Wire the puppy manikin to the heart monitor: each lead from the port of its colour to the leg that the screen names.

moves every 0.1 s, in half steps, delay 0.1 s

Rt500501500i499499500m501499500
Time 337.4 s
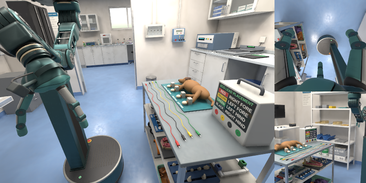C524 R444548323501600497407502538148t500416653i573542653m427542653e417520390

Rt500505500i493496501m507496501
Rt500524506i478488506m522488506
Rt500532507i478488505m522488505
Rt500532505i478487503m522487503
Rt500536499i478487501m522487501
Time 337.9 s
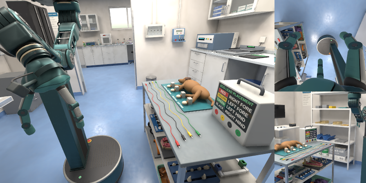C524 R444548323501600497407502538103t500443659i553530658m447530658e417520390

Rt500538492i478488499m522488499
Rt500538486i479488497m521488497
Rt500535481i479488495m521488495
Rt500531476
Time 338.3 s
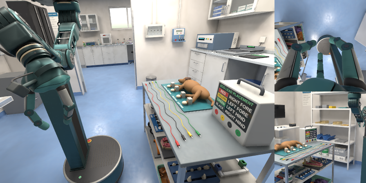C524 R444548323501600497407502538032t500490649i527516656m473516656e417520390

Rt500526476
Rt500520478
Rt500516481
Rt500508483
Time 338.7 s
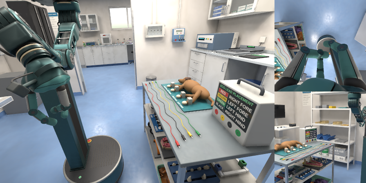C524 R444548323501600497407502538024t500524620i516509653m484509653e417520390

Rt500504490 B504500498
Rt500500494 B513500494
Rt500499495 B526500487
B538499481
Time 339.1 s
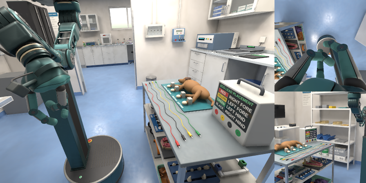C524 R445548323501600497408502539027t500529606i516509653m484509653e421520390

B548499476
R507502501 B556499473
B561498471
B563498469
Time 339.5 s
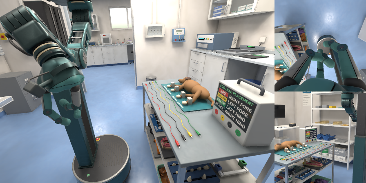C524 R458548321501600497411502546027t500528603i516509653m484509653e439520390

R498500499t500501501 B561498471
B557499473
Rt500501502 B550499476
Rt500500502 B542499480
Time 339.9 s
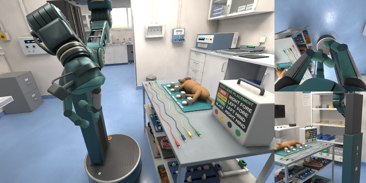C524 R472549318500600497415502553027t500529604i516509653m484509653e458520388

Rt500500502 B531499485
R496498502 B518500492
R494498500
hold
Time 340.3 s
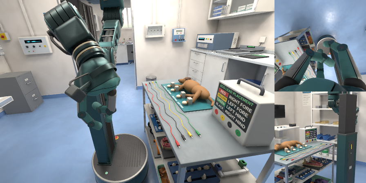C524 R479549316500600497418501557027t500529606i516509653m484509653e465520387

hold
hold
hold
hold
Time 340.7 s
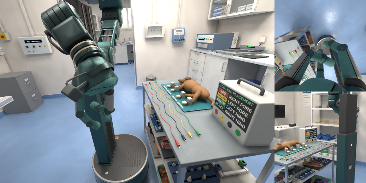C524 R477548316500600497418502557027t500529606i516509653m484509653e464520387

hold
hold
R500500503496496505500
R505502504492490512500
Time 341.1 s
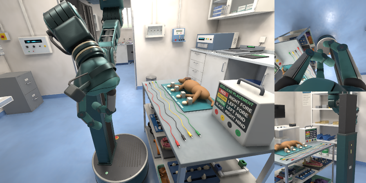C524 R477548316500600497418502557027t500529606i516509653m484509653e465520388

R512504508489484519500
R514506512485480524500
R515506513484478525500
R514508515486476525500
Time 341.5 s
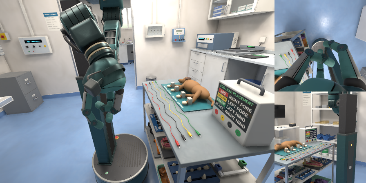C524 R479549318486598486411494546027t500529606i516509653m484509653e470526391

R514508515486476525500
R517510514486476525500
R518510516486476525500
R518510516488476526500
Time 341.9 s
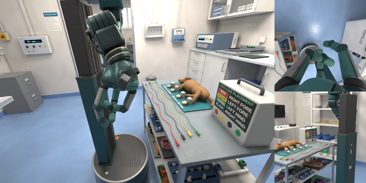C524 R482551320471591472407480530027t500529606i516509653m484509653e476532397

R518512518488476526500
R518512518489476525500
R517512517489474525500
R517510517491474526500
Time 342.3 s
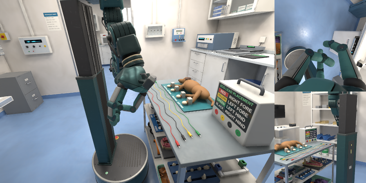C524 R486553324461581457408464515027t500529606i516509653m484509653e480539404

R517512517492476525500
R518512518492474525500
R518512518492474525500
R516512519492474525500
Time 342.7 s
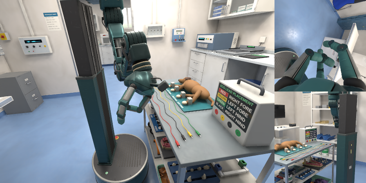C524 R490555327456570443415447500027t500529606i516509653m484509653e483544412

R516512519492474525500
R516512519494472526500
R516512519494472526500
R516512519495474525500
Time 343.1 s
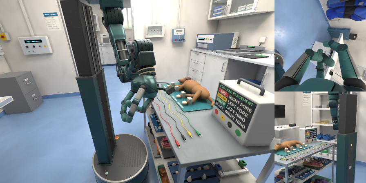C524 R493558331457558431429431487027t500529606i516509653m484509653e484549420

R514512517495474525500
R514512517495472525500
R516512519495472525500
R514512517496472523500
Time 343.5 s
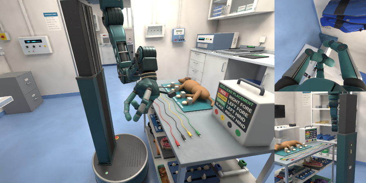C524 R497560335463547420447418477027t500529606i516509653m484509653e483553428

R514512517496472523500
R514510517496472523500
R514510517498472524500
R513512516498472524500
